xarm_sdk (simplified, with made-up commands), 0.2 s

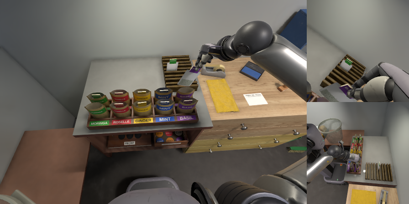R 484 -189 245, 0 27 -96, 100 -8 -2, 0, tips 12 34 106, 14 45 106, 5 38 54, -8 35 48. Base. Head -4 57. Camera 120 -7 594, 54 -4 -84, -7 -100 0
arm.set_servo_cartesian([484.4, -189.0, 244.5, -178.9, -15.7, 85.2])
arm.set_gripper_position(0)
arm.move_thumb(12.4, 34.1, 105.7)
arm.move_index(13.5, 45.1, 106.0)
arm.move_middle(5.3, 37.6, 53.8)
arm.move_ring(-8.2, 35.2, 48.4)
base.move(0.0, 0.0, 0.0)
head.move(-4.0, 57.0)

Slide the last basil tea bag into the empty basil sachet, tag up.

arm.set_servo_cartesian([482.2, -188.2, 243.4, -178.6, -15.8, 85.3])
arm.move_thumb(13.2, 46.1, 101.9)
arm.move_index(15.5, 32.0, 101.2)
arm.move_middle(5.3, 37.7, 53.7)
arm.move_ring(-8.2, 35.1, 48.4)
base.move(0.2, -0.2, 0.0)
